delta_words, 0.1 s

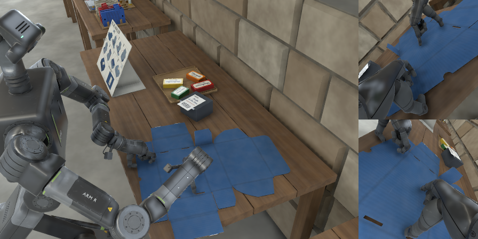R -16 961 870, 1 100 0, -20 1 98, 72, tips 14 -12 122, 15 107 123, 6 44 75, -10 40 66, -21 39 60. L -205 971 966, 16 99 2, -98 16 -11, 31, tips 16 -15 107, 16 -78 108, 6 -44 74, -10 -40 66, -21 -39 60. Base. Camera 973, -4 61 79, 100 6 0

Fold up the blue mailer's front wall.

R left 2 down 9 tipaway 0 close 15t500505501i501505497m500500500r500500500l500500500 L right 2 up 6 away 1 ccw 1 tipright 4 close 1t500499500i500500500m500500500l500500500 B500500500
